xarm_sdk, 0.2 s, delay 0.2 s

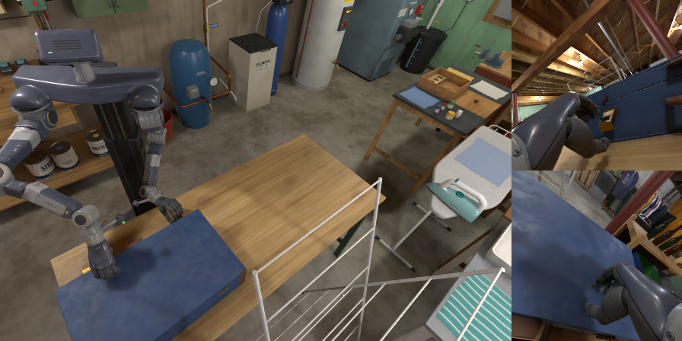R 572 66 156, 2 1 -100, 93 35 2, 31, tips 19 25 124, 21 71 125, 4 70 126, -12 71 121, -28 73 109. L 311 264 59, 75 48 -46, -22 -48 -85, 45, tips 15 -17 124, 21 -77 126, 4 -77 125, -12 -77 122, -27 -79 109. Base. Camera 1073 465 1235, -66 15 -73, 13 99 9
right.set_servo_cartesian([572.3, 65.9, 156.0, 178.6, 0.1, 110.8])
right.set_gripper_position(270)
right.move_thumb(18.9, 25.0, 124.3)
right.move_index(21.3, 70.7, 125.3)
right.move_middle(4.3, 70.3, 125.6)
right.move_ring(-12.5, 70.6, 121.4)
right.move_little(-27.6, 73.1, 109.1)
left.set_servo_cartesian([311.2, 264.1, 59.5, -118.5, -14.8, -49.7])
left.set_gripper_position(399)
left.move_thumb(15.3, -16.9, 124.2)
left.move_index(21.3, -77.1, 125.6)
left.move_middle(3.8, -76.9, 125.0)
left.move_ring(-12.2, -77.1, 121.9)
left.move_little(-27.4, -79.0, 109.2)
base.move(0.0, 0.0, 0.0)

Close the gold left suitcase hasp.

right.set_servo_cartesian([570.8, 67.0, 144.8, 178.1, 0.1, 110.6])
right.set_gripper_position(259)
right.move_thumb(24.0, 26.0, 124.3)
right.move_index(21.3, 70.5, 125.3)
right.move_middle(4.3, 70.5, 125.6)
right.move_ring(-12.4, 70.7, 121.4)
right.move_little(-27.6, 73.3, 109.1)
left.set_servo_cartesian([323.0, 271.8, 58.3, -118.7, -16.0, -49.6])
left.set_gripper_position(397)
left.move_thumb(15.4, -16.7, 124.3)
left.move_index(21.2, -76.5, 124.8)
left.move_middle(3.5, -76.7, 125.0)
left.move_ring(-12.2, -77.5, 121.1)
left.move_little(-27.5, -79.1, 109.2)
base.move(-0.1, 0.0, 0.0)
